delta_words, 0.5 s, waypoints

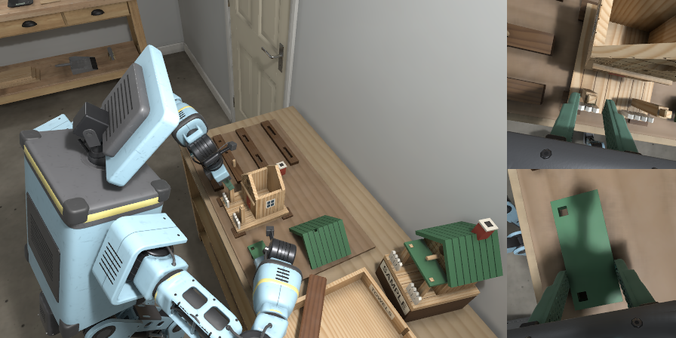R 46 1044 542, -14 94 31, 91 -1 42, 57. L -90 944 813, 33 94 11, 40 -3 -91, 30. Base. Camera 1923, 0 73 68, 100 0 0

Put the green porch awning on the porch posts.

R left 40 up 37 away 20 close 10 L left 13 up 19 away 10 tipnear 32 cw 6 tipright 8 open 3 B500500500
